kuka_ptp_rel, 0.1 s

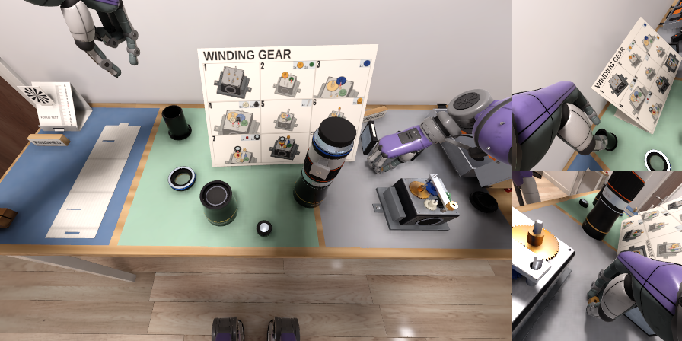R joints 84 57 -85 58 126 -70 -103, 475 -357 16, 0 -1 -100, 0 100 -1, 8, tips 15 33 125, 24 54 125, 6 57 126, -10 40 63. L joints 124 69 -86 115 90 -67 19, 481 220 323, 0 0 -100, -87 50 0, 11, tips 15 -28 124, 15 -65 126, 6 -44 74, -10 -40 66. Torso joints 468. Base. Head 0 57. Camera 138 0 523, 54 0 -84, 0 -100 0

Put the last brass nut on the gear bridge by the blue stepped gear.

R: GRIP(0.0)
L: GRIP(11.6)
